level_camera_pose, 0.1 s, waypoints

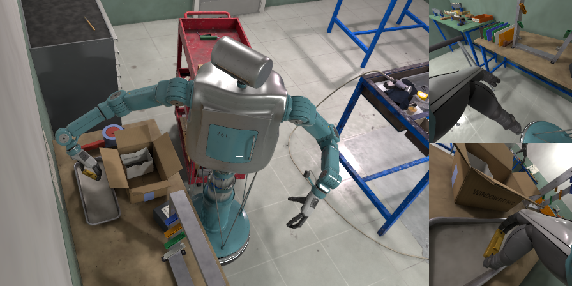R -413 1459 1092, -1 100 -4, 90 -1 -44, 73, tips 15 1 124, 21 88 125, 4 89 125. L 469 1357 883, -54 81 23, 9 -21 97, 96, tips 15 12 123, 21 -106 124, 4 -106 125. Base. Camera 1526, 8 73 67, 99 -11 0
R397865523499600496590499456073t500500500i500500500m500500500 L617839471446581523509479597096t500500500i500500500m500500500 B500500500

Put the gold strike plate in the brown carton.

R392860518486598485585504447058t501516500i500488500m500496499 L617839471445580523510479597096
